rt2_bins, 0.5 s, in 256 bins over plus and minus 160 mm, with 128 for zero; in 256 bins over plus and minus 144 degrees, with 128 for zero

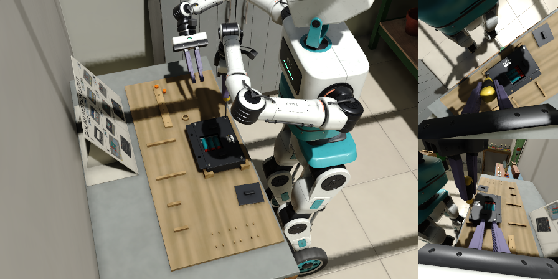R 426 -177 1048, -6 76 -64, 100 8 0, 20. L 337 -81 1065, 0 0 -100, 41 91 0, 33. Base. Camera 665 1165 2312, -13 -63 -76, -98 20 0

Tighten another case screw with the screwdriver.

0 128 128 128 128 128 128 215 128 128 135 128 128 155 254 128 128 128
